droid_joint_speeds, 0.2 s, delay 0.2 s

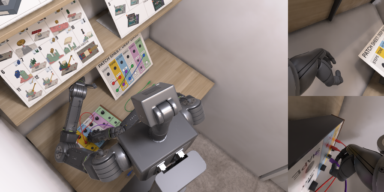R joints 50 7 -113 90 -45 -39 30, 396 187 893, 88 32 -36, -33 94 3, 1, tips 17 29 90, 16 47 92, 6 38 53, -9 36 46, -18 36 42. L joints 41 26 -40 101 19 -53 39, 641 70 1107, 44 -29 -85, -85 16 -50, 12, tips 14 -22 90, 14 -57 91, 5 -36 62, -9 -34 55, -18 -32 50. Torso joints 841. Base. Camera -154 258 2187, 39 -32 -86, -56 -83 6

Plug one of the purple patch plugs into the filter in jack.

[-0.04, -0.01, 0.01, -0.08, -0.08, 0.04, 0.06, 1.00, -0.003, -0.013, 0.008, -0.003, 0.010, 0.010, 0.000, 0.000, 0.000, 0.000, 0.000, 0.000, 0.000, 0.000, 0.000, 0.00, 0.00, 0.00, 0.00, 0.00, 0.00, 0.00, 0.85, 0.000, 0.000, 0.000, 0.000, 0.000, 0.000, 0.000, 0.000, 0.000, 0.000, 0.000, 0.000, 0.000, 0.000, 0.000, 0.000, 0.000, 0.000, 0.00]
